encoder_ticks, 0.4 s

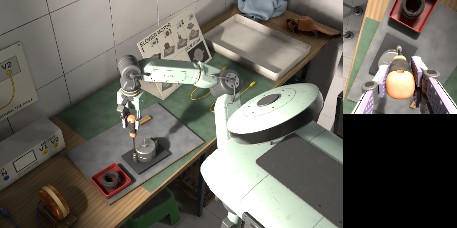R joints 45 119 -64 99 -55 105 -50, 629 112 1099, 0 4 -100, 89 45 2, 31. Torso joints 613. Base. Camera -247 676 2148, 54 -47 -70, -65 -76 0
2560,3398,1317,3176,1424,3245,1478,31,613,0,0,2048

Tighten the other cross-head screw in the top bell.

2564,3401,1320,3195,1404,3235,2109,0,613,0,0,2048
